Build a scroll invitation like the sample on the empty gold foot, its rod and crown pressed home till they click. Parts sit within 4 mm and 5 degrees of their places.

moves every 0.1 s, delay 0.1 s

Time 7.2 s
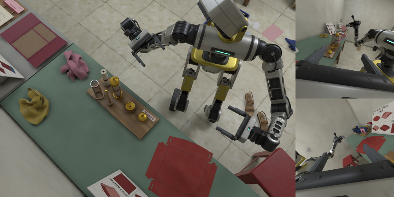C566 R503745413558507419424541449110e490807478 L579764346417507556556502583110e664794366

hold
B500500497
B500500489
B500500477
B500500465
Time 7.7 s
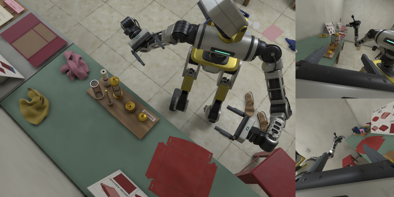C566 R502745416555507417422541452110e490807482 L576764347419507558559502581110e661794363

R499500501 L499500500 B500500455
B500500446
L499500501 B500500438
B500500432
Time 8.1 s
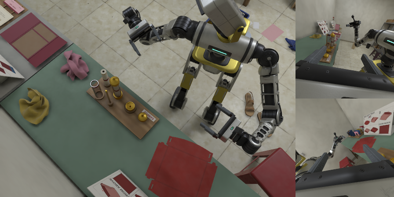C566 R497745432542507409416541464110e496807498 L559764351429507570571502571110e646794354

B500500427
B500500423
R500500501 B500500422
B500500422
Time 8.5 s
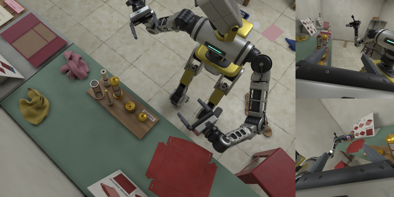C566 R494745455520507402410541485110e508808519 L536764363447507585585502553110e622794346

B500500424
B500500428
R500500499 B500500434
B500500441
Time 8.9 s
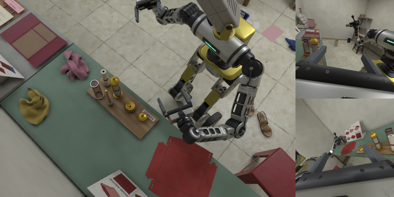C566 R497745478498507400409541505110e525808537 L518764378467507594594502533110e597794343

B500500449
B500500458
B500500468
R500500499 L500500499 B500500480
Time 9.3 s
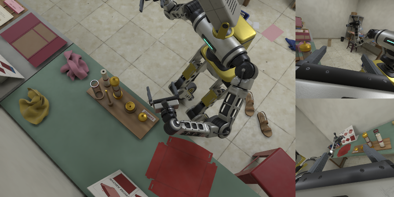C566 R501745491484507401410541517110e536808545 L508764390480507598598502519110e582794343

B500500492
L501500499
R500500499 L501500499
hold
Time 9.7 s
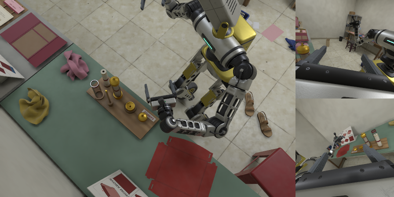C566 R501745491484507402410541518110e537808546 L508763390481507598598502519110e581794343

hold
L489506499498497499460
L476513498495493497460
L464520498493489495460
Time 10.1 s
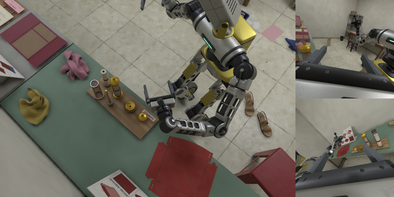C566 R501745491484507402410541518110e537807546 L503766389476511597597501524077e580793344

L456525497491486494460
L452527496490484494466
L451527495490484494500
L451527494490484494500
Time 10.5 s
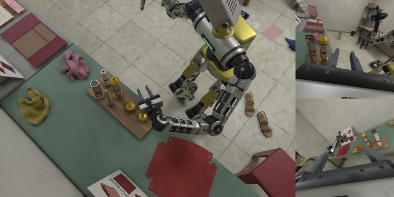C566 R501745491484507402410541518110e537807546 L483777388458526587590497544034e573790346

L452527494490483494500
L453527495490483494500
L455526495490484494500
L458524494490484494500
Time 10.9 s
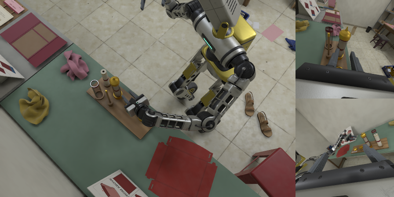C566 R501745491484507402410541518110e537807546 L463789386443542570577497564034e564785350

L462522495491485495500
L468519498493489496500
L476515501495493497500
L487509501497496499500
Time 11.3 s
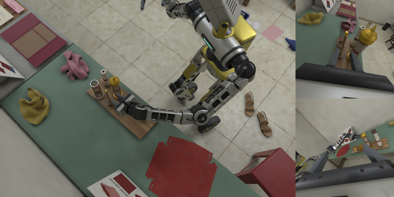C566 R501745491484507402410541518110e537807546 L449797385436553556565500576034e555780357

hold
hold
L500500500
L499501501
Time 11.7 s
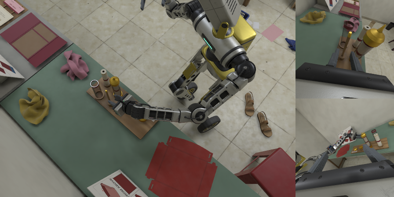C566 R501745491484507402410541518110e537807546 L448798385435553554564501577034e555780357

L494506506
L488512511
L485516514
L485516513
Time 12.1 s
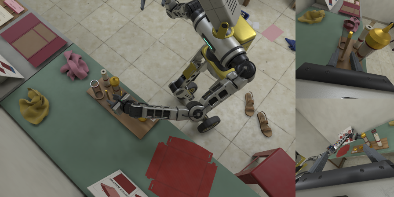C566 R501745491484507402410541518110e537807546 L443804389435553554564500576034e551780362

L487514511
L489510509
L494506505
hold
